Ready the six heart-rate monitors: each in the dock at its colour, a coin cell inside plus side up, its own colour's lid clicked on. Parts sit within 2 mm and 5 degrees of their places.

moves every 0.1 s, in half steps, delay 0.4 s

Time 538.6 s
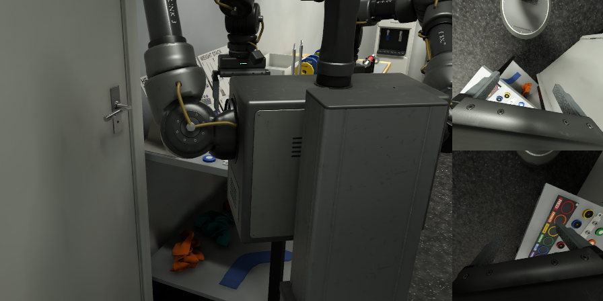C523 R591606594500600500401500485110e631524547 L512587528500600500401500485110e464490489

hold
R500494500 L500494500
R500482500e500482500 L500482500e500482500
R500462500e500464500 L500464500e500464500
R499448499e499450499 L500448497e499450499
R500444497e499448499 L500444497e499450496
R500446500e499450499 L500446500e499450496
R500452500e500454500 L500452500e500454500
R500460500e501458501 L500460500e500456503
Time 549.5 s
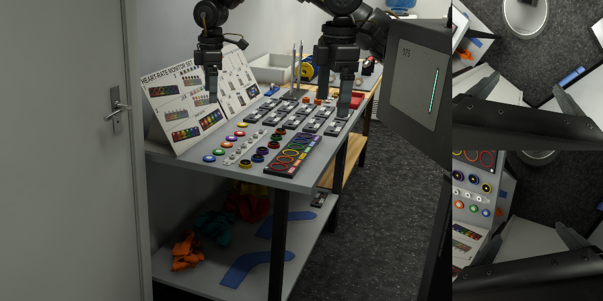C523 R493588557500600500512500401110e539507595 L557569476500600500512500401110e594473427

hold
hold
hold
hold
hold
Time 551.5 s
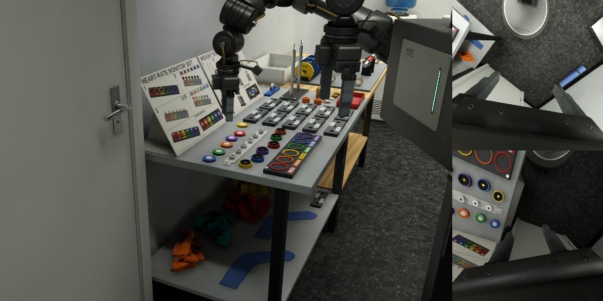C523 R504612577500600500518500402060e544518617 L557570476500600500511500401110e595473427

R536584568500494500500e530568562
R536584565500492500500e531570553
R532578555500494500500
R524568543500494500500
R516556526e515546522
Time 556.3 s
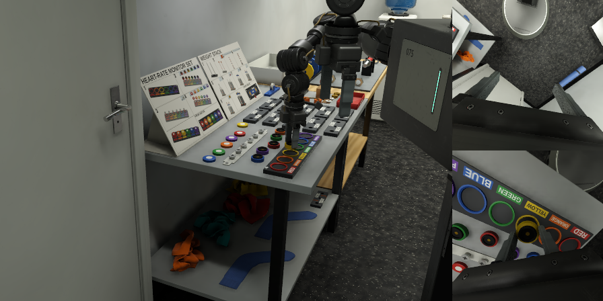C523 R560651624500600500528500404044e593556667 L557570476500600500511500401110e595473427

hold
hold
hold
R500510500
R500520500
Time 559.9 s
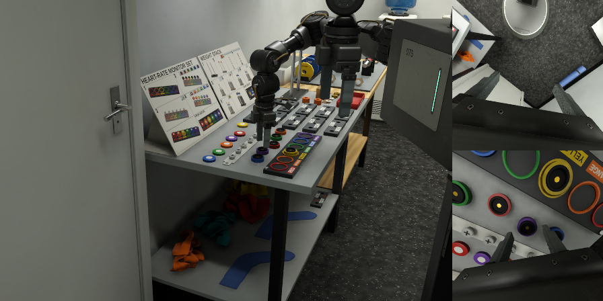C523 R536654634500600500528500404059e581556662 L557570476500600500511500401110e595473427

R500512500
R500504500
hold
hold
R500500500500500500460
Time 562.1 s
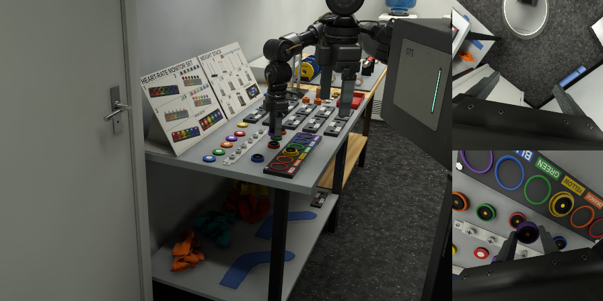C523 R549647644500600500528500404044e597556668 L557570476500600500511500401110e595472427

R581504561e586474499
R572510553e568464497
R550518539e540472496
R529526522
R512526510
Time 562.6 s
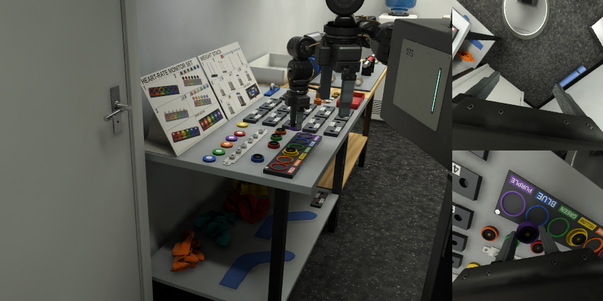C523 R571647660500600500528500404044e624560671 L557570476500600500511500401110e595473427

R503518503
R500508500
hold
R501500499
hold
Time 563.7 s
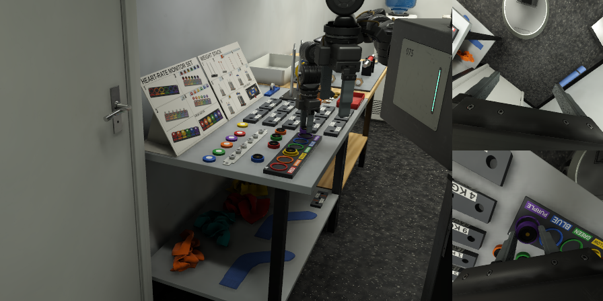C523 R580653667500600500528500404044e633554671 L557570476500600500511500401110e595472428

R503514500
R500512500
R500510500
R500508500
R500506500501500501511
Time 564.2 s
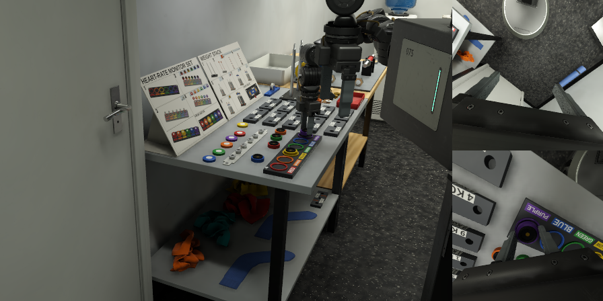C523 R581655667500600500528500404044e633554671 L557570476500600500511500401110e595472428

hold
R500500500500500500500
hold
R500496500
R499478501
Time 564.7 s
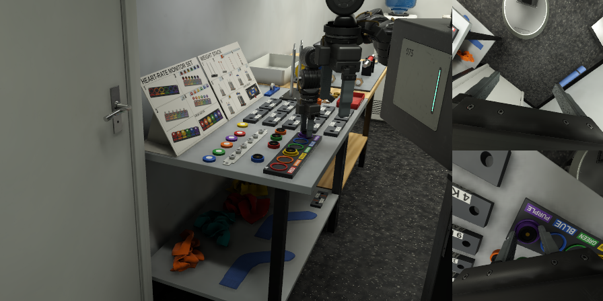C523 R580657667500600500528500404044e632555671 L557570476500600500511500401110e595472428

R494456505500500500505
R472446520
R448452538
R423470555
R413490565
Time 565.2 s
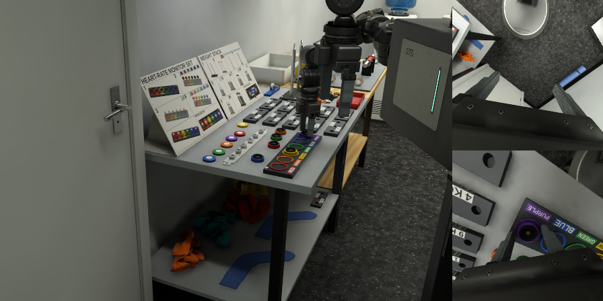C523 R580655668500600500528500404060e632554671 L557570476500600500511500401110e595472428

R419510562
R435524550
R461534531
R482536516
R496528504
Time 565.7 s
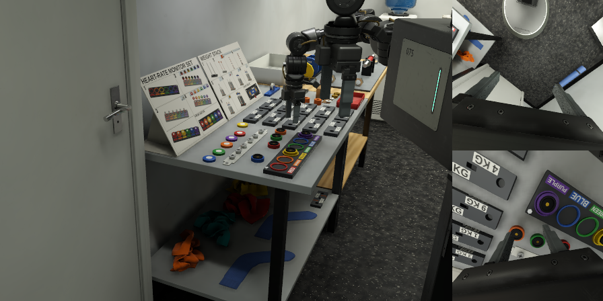C523 R565647679500600499528499404060e623554672 L557570476500600500511500401110e595472428

R501516501
hold
hold
R500500500
hold
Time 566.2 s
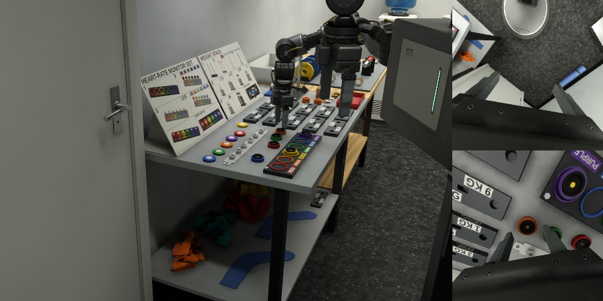C523 R558654685500600500528500404060e610557671 L557570476500600500511500401110e595472428

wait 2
R501512499
R501522499
R501530499
R500528500
R500520500
R500510500
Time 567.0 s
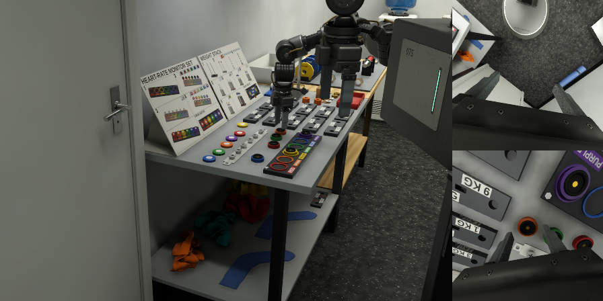C523 R558656685500600500528500404060e610557671 L557570476500600500511500401110e595472428

R500504500
hold
hold
R499498499500500500460
R499498499500500500460
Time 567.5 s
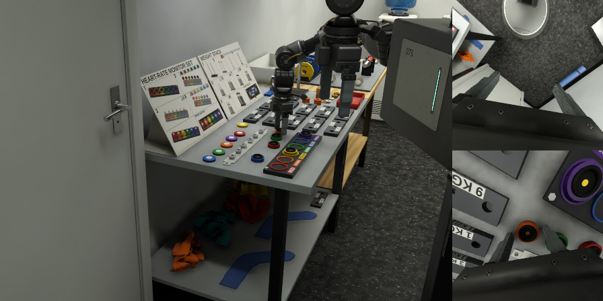C523 R558661685500600500528500404060e607558670 L557570476500600500511500401110e595472427

R500500500500500500460
R501500499500500500460
R501500499500500500490
R500500500500500500490
R500496500500500500490
R500476500
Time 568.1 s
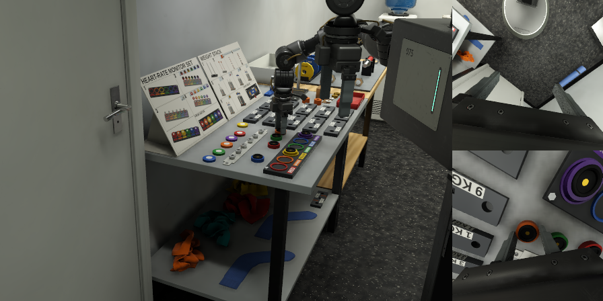C523 R558661685500600500528500404045e607558670 L557570476500600500511500401110e595472428

R500452494
R499432476500496500500
R499430452500492500500
R494450421500488500500
R494476396500486500500e504502499
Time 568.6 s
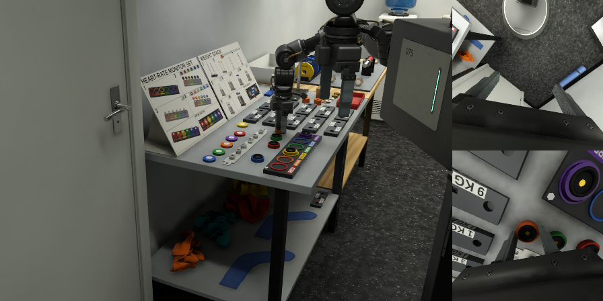C523 R558658685500600500528500404044e608558671 L557570476500600500511500401110e595472428

R493494381499484499500e489506497
R493498378499484499500e476508498
R492500377499484499500
R493500375499484499500
R493500378499484499500
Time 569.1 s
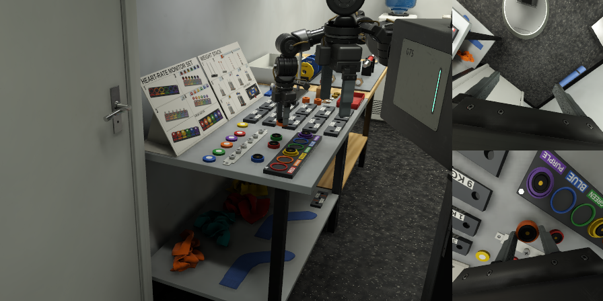C523 R557646668499600501536501407044e613556671 L558570476500600500511500401110e595473428

R493500378500484500500
R493502378499484501500
R493502381497486500500e409510473
R494506391499486499500e404506467
R493510408500488500500e411506463
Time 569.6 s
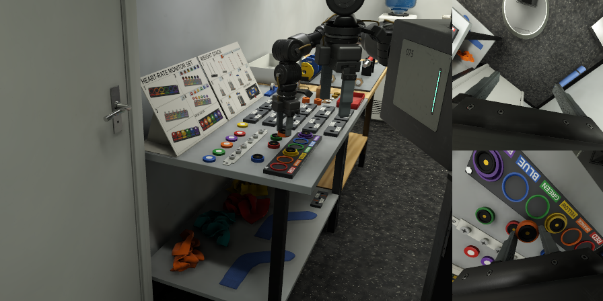C523 R555646638500600501549501413044e604558670 L557570476500600500511500401110e595473428

R497522438500492500500e435504471
R498530463e460506480
R499526487499498499500e482510489
R500514497
hold
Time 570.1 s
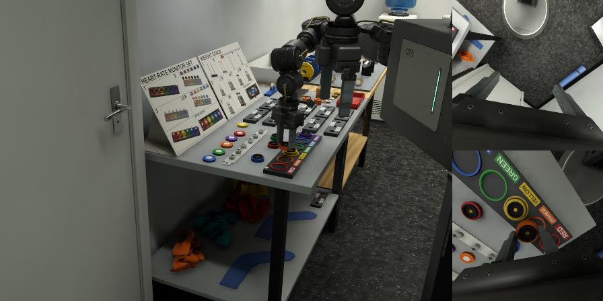C523 R553648612499600501558501419044e582560663 L557570476500600500511500401110e595473428

hold
hold
R500510500
R500518500
R500522500
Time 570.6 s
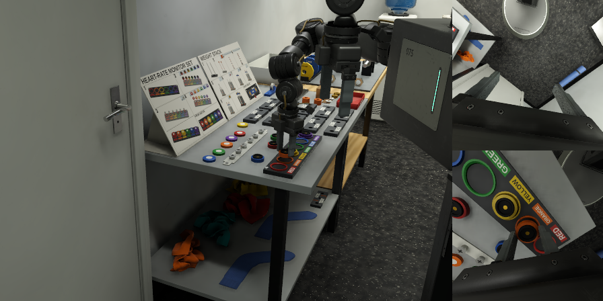C523 R553652609500600500559500419044e577562660 L557570476500600500511500401110e595472428

R500516500
R501512499
R500508500
R500508500
R500506500500500500511
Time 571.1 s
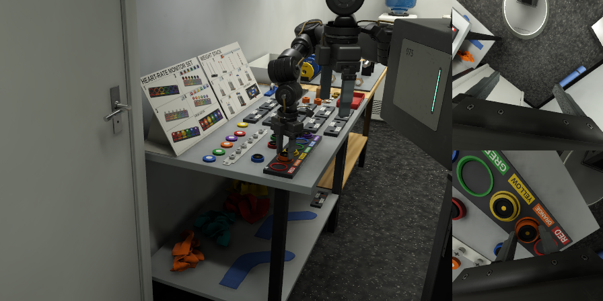C523 R553656609500600500559500419044e576563660 L557570476500600500511500401110e595472428

hold
hold
hold
R500496500
R500480500
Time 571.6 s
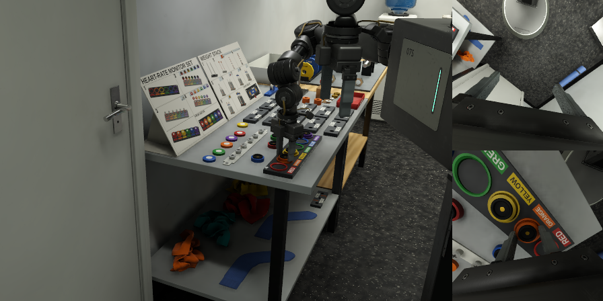C523 R553657609500600500559500420050e576564659 L558570476500600500511500401110e595472428

R496460501500500503504
R474448508
R453448517500500500500e494466500
R427464527e482466492
R413486532
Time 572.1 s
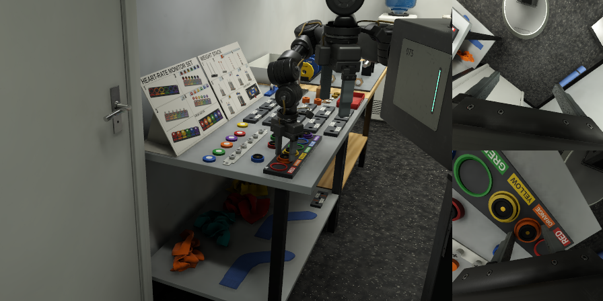C523 R553655609500600500559500420059e576564659 L557570476500600500511500401110e595472428

R415510530
R431524523
R461534514
R483534508
R497526503
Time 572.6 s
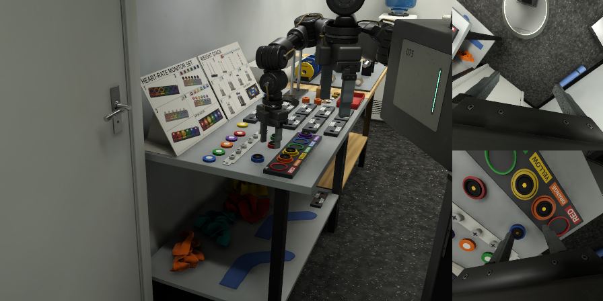C523 R538647614500600500559500419059e574557659 L557570476500600500511500401110e595473428

R500514500
hold
hold
hold
R500512500
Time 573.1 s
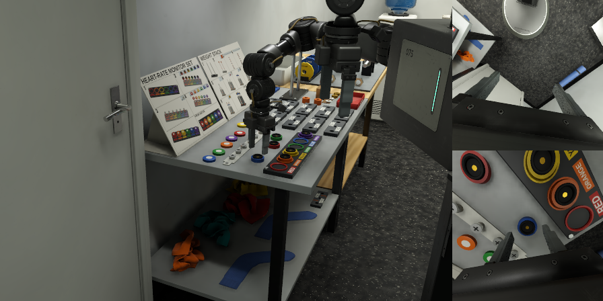C523 R531654617500600500559500419059e570560656 L557570476500600500511500401110e595473427

R501524501
R501532501
R499528501
R500522500
R499512499
hold
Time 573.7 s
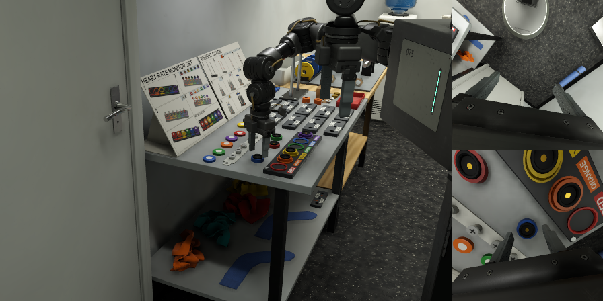C523 R531657617500600500559500420059e570561656 L557570476500600500511500401110e595473427

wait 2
R500500500500500500460
R500500500500500500460
R501500499500500500460
R501500499500500500460
R500500500500500500490
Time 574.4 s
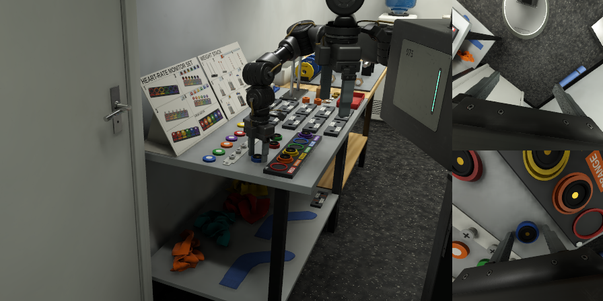C523 R531661617500600500559500419059e569564655 L557570476500600500511500401110e595473427

R500500500500500500490
R500488500500500500490
R500468500
R505446506
R518432513
R539438530
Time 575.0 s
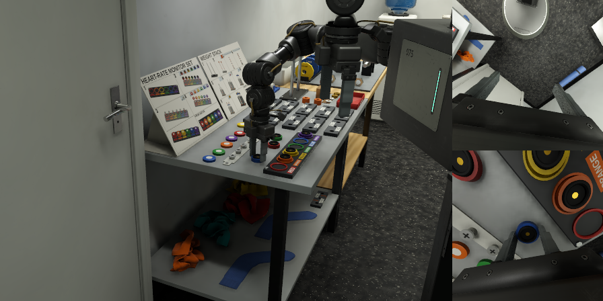C523 R531661617500600500559500419044e569564655 L557570476500600500511500401110e595473427

R560458550
R577480565
R585494571
R587498570
R587500570
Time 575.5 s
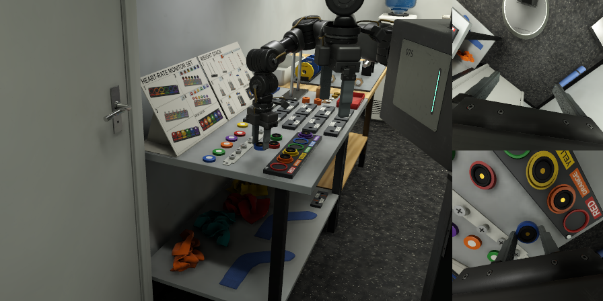C523 R534649620499600500559500420044e575559659 L557570476500600500511500401110e595473427

R585500571
R584500569
R577504565e606502511 Le500498500
R567510555e589500505
R549520541e558496501
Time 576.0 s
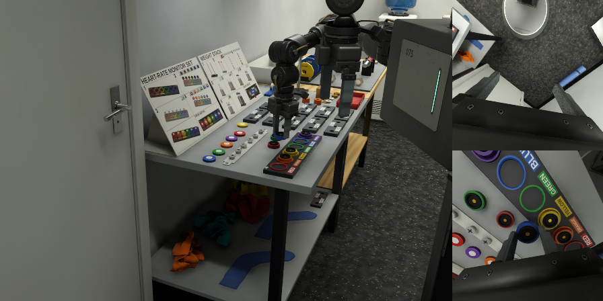C523 R554647637500600500559500419044e601558669 L557570476500600500511500401110e595473427

R532528525
R512526510
R503518503
R500508500
hold
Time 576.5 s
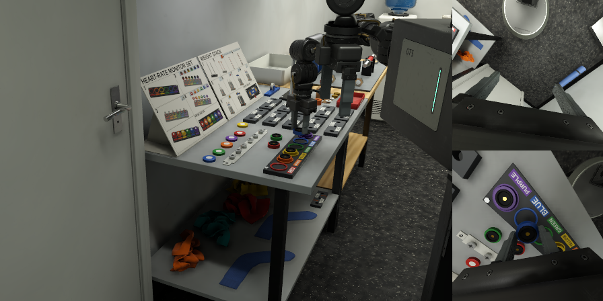C523 R572649651500600500559500420044e624557672 L558570476500600500511500401110e595472428

hold
hold
hold
R500508500
R503514500
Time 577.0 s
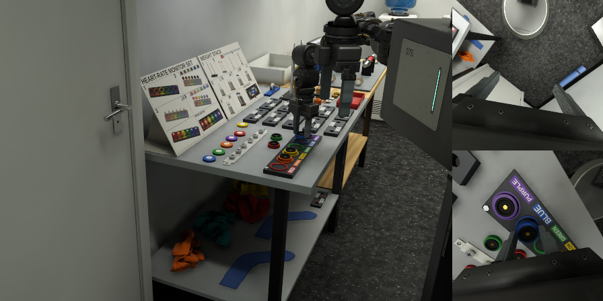C523 R573653653500600500559500419044e624557672 L557570476500600500511500401110e595472428

R503516500
R500514500
R500512500
R500510500
R501508499
R501504499500500500510
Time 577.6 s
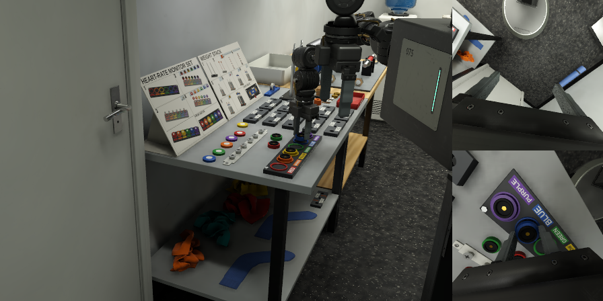C523 R574655653500600500559500420044e624557672 L557570476500600500511500401110e595472428

R500502500
hold
R500500500
R500496500
R500478500
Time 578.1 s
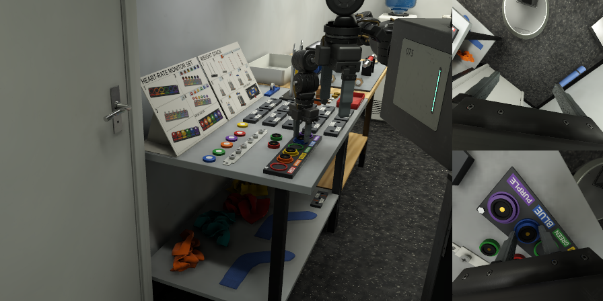C523 R574657653500600500559500420044e623557672 L557570476500600500511500401110e595472428

R493458504500500500505
R474448519
R452450537
R429468553
R417490561
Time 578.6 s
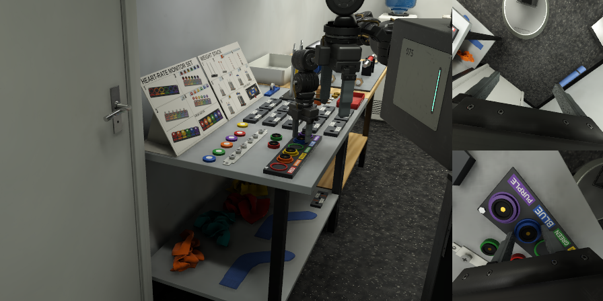C523 R573656653500600500559500420054e623557672 L557570476500600500511500401110e595472428

R420512558
R436524549
R461534531
R484536515
R496528504
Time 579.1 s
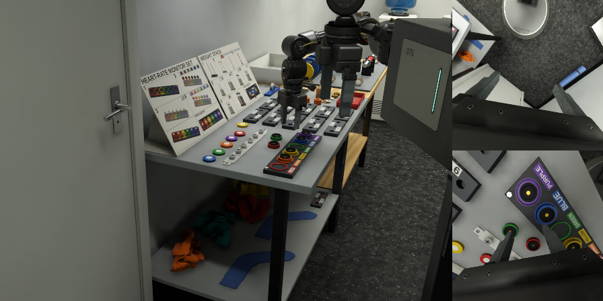C523 R561647662500600500559500419059e617556671 L558570476500600500511500401110e595472428

R500514500
hold
R500502500
hold
hold
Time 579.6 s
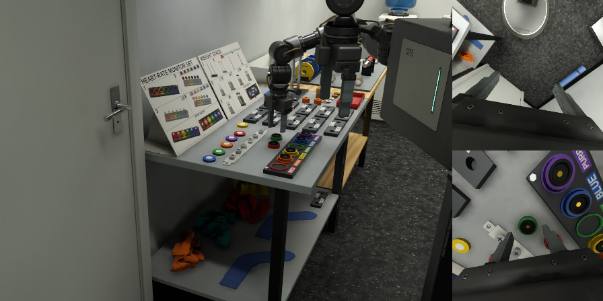C523 R552654669500600500559500420059e606558670 L557570476500600500511500401110e595472428

hold
R501510499
R503522500
R503530500
R503528500
R500520500
R500512500
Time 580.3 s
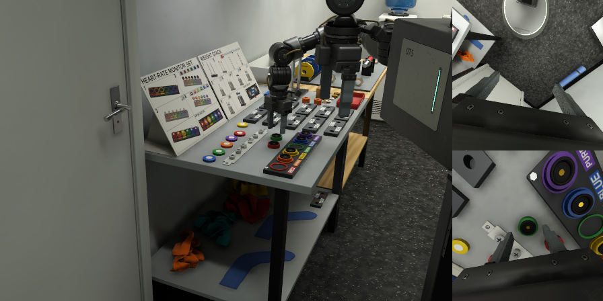C523 R552655669500600500559500420059e606558670 L557570476500600500511500401110e595472428

hold
hold
hold
R500498500500500500460
R500498497500500500460
